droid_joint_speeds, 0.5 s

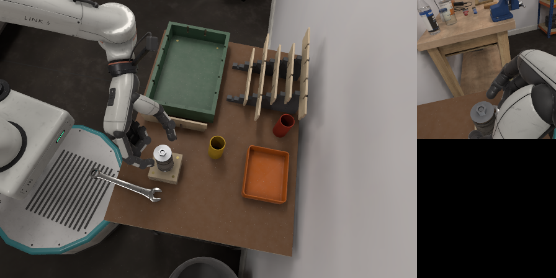R joints -43 6 119 -85 95 157, 547 126 138, 71 -14 -69, -20 -98 0, 40, tips 22 24 172, 21 107 169, 9 62 105, -14 58 94, -30 56 84. Torso joints 390. Camera 701 -68 772, -8 39 -92, 93 36 7

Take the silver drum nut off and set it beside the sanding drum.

[0.19, 0.32, -0.59, 0.24, 0.56, -0.51, 0.82, 0.003, 0.014, -0.016, 0.003, -0.012, -0.017, 0.000, 0.000, 0.000, 0.000, 0.000, 0.000, 0.000, 0.000, 0.000, 0.000]
